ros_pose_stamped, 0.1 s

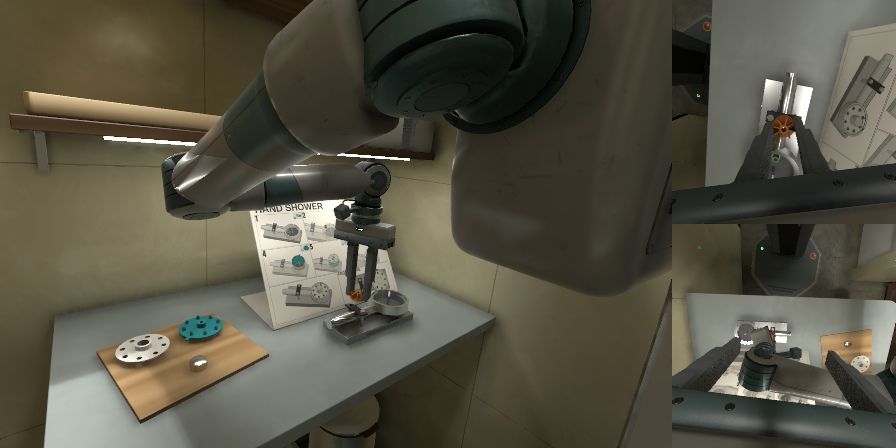R 356 37 433, -1 -1 -100, 1 100 -1, 128. L 426 -5 95, -1 1 -100, 91 41 -1, 31. Base. Camera -113 429 406, 81 -54 -22, -54 -84 8
right_pose: {position: {x: 0.3556, y: 0.0373, z: 0.4333}, orientation: {x: -0.003, y: -1.000, z: 0.004, w: 0.007}}
right_gripper: {position: 0.1280}
left_pose: {position: {x: 0.4261, y: -0.0054, z: 0.0949}, orientation: {x: -0.541, y: -0.841, z: 0.000, w: 0.005}}
left_gripper: {position: 0.0312}
base: {forward: 0.0000, left: 0.0000, turn_left: 0.000}

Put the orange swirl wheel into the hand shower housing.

right_pose: {position: {x: 0.3555, y: 0.0368, z: 0.4333}, orientation: {x: -0.003, y: -1.000, z: 0.003, w: 0.007}}
left_pose: {position: {x: 0.4310, y: -0.0689, z: 0.0990}, orientation: {x: -0.530, y: -0.848, z: 0.001, w: -0.001}}
left_gripper: {position: 0.0000}
